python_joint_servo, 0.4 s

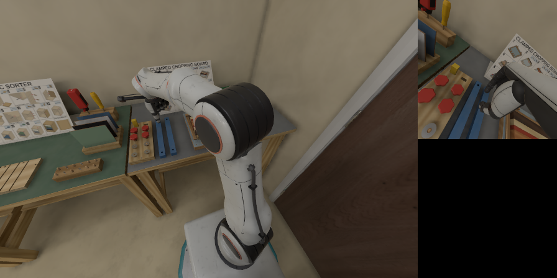R joints -20 12 95 -33 43 24, 694 196 116, 4 1 -100, 100 -3 4, 16, tips 21 40 176, 22 93 178, 8 61 106, -14 57 94, -30 55 84. Torso joints 369. Base. Head -19 47. Camera 17 131 595, 65 -23 -73, -33 -94 0
arm.servo_j([-0.346, 0.217, 1.654, -0.582, 0.754, 0.417])
arm.gripper.move(0.016)
arm.move_thumb(0.021, 0.040, 0.176)
arm.move_index(0.022, 0.093, 0.178)
arm.move_middle(0.008, 0.061, 0.106)
arm.move_ring(-0.014, 0.057, 0.094)
arm.move_little(-0.030, 0.055, 0.084)
torso.move(0.369)
base.move(0.000, 0.000, 0.000)
head.move(-0.334, 0.817)

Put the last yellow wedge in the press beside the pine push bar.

arm.servo_j([-0.460, 0.460, 1.324, -0.655, 0.913, 0.444])
arm.gripper.move(0.015)
arm.move_index(0.023, 0.093, 0.178)
